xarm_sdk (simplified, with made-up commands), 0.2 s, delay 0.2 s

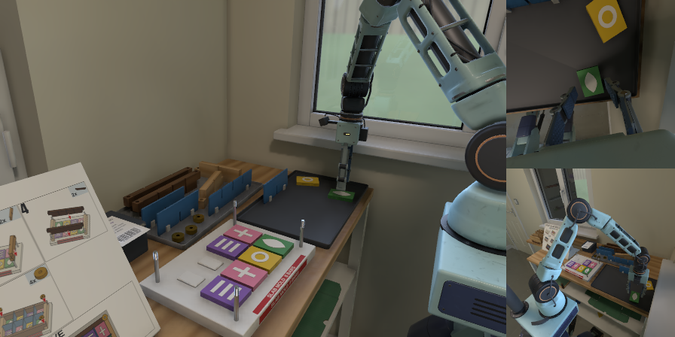R 368 -331 843, 0 0 -100, 12 -99 0, 65. Base. Camera 128 668 1237, 45 -82 -35, -87 -49 2
arm.set_servo_cartesian([368.3, -331.4, 842.9, 179.8, 0.0, 7.0])
arm.set_gripper_position(400)
base.move(0.0, 0.0, 0.0)

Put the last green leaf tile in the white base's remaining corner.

arm.set_servo_cartesian([369.2, -332.5, 823.9, 180.0, -0.7, 7.0])
